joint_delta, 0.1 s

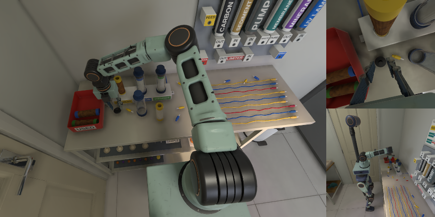R joints 3 77 67 91 -81 68 -95, 482 324 55, 7 -3 -100, -3 -100 2, 41. Torso joints 441. Base. Head -8 57. Camera -10 126 744, 54 -7 -84, -13 -99 0

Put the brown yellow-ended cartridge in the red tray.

R476464481540444509605524 T499 B500500500
